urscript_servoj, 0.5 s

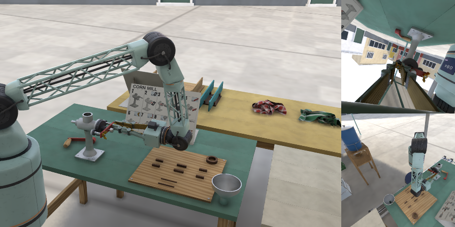R joints 49 70 99 41 99 -4, 526 -242 168, 0 100 0, -98 0 -21, 17. Torso joints 219. Base. Camera -891 -976 1010, 86 28 -43, 33 -94 5
servoj([0.8620, 1.2134, 1.7248, 0.7165, 1.7226, -0.0783])
rq_move(230)
set_torso([0.219])
set_base([0.000, 0.000, 0.0000])

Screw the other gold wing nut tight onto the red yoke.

servoj([0.8620, 1.2131, 1.7252, 0.7165, 1.7220, -0.0567])
rq_move(205)
